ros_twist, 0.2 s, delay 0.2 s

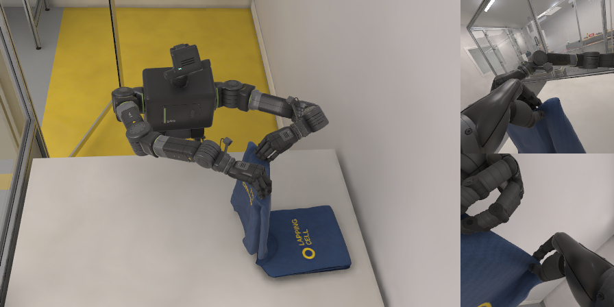R 674 209 1182, 44 49 -75, 32 70 64, 3, tips 18 35 125, 22 53 126, 9 53 128, -13 48 122, -28 49 110. L 512 223 1184, -5 -54 -84, -50 75 -45, 2, tips 14 -35 125, 21 -52 126, 1 -51 126, -12 -48 121, -27 -49 109. Base. Camera 1565 -170 2465, -63 17 -76, 18 98 8

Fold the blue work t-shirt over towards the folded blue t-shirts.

right_twist: {linear: {x: -0.020, y: -0.027, z: -0.052}, angular: {x: -0.09, y: 0.02, z: 0.00}}
right_gripper: {position: 0.000}
right_thumb: {thumb_x: 0.000, thumb_y: 0.000, thumb_z: 0.000}
right_index: {index_x: 0.000, index_y: 0.000, index_z: 0.000}
right_middle: {middle_x: 0.000, middle_y: 0.000, middle_z: 0.000}
right_ring: {ring_x: 0.000, ring_y: 0.000, ring_z: 0.000}
right_little: {little_x: 0.000, little_y: 0.000, little_z: 0.000}
left_twist: {linear: {x: -0.017, y: -0.030, z: -0.055}, angular: {x: -0.02, y: 0.04, z: -0.02}}
left_gripper: {position: 0.000}
left_thumb: {thumb_x: 0.000, thumb_y: 0.000, thumb_z: 0.000}
left_index: {index_x: 0.000, index_y: 0.000, index_z: 0.000}
left_middle: {middle_x: 0.000, middle_y: 0.000, middle_z: 0.000}
left_ring: {ring_x: 0.000, ring_y: 0.000, ring_z: 0.000}
left_little: {little_x: 0.000, little_y: 0.000, little_z: 0.000}
cmd_vel: {linear: {x: 0.000, y: 0.000}, angular: {z: 0.00}}
